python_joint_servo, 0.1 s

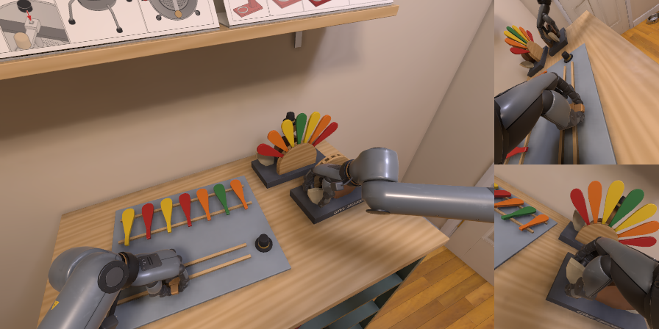R joints 31 71 -51 118 35 -49 67, 584 -209 70, 6 17 -98, 100 3 6, 47, tips 17 16 124, 26 79 125, 6 79 125, -13 40 66. L joints 9 54 -17 117 79 -70 -41, 485 218 30, 2 0 -100, -29 96 -1, 2, tips 16 -33 123, 25 -58 125, 6 -44 66, -13 -41 58. Torso joints 710. Camera 195 109 592, 73 -22 -64, -33 -94 -5
right.servo_j([0.540, 1.232, -0.894, 2.058, 0.602, -0.857, 1.177])
right.gripper.move(0.047)
right.move_thumb(0.017, 0.016, 0.124)
right.move_index(0.026, 0.079, 0.125)
right.move_middle(0.006, 0.079, 0.125)
right.move_ring(-0.013, 0.040, 0.066)
left.servo_j([0.162, 0.946, -0.302, 2.034, 1.377, -1.230, -0.719])
left.gripper.move(0.002)
left.move_thumb(0.016, -0.033, 0.123)
left.move_index(0.025, -0.058, 0.125)
left.move_middle(0.006, -0.044, 0.066)
left.move_ring(-0.013, -0.041, 0.058)
torso.move(0.710)

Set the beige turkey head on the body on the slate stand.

right.move_thumb(0.017, 0.015, 0.124)
left.gripper.move(0.000)
left.move_thumb(0.020, -0.047, 0.118)
left.move_index(0.024, -0.044, 0.119)
left.move_middle(0.006, -0.044, 0.064)
left.move_ring(-0.013, -0.041, 0.057)
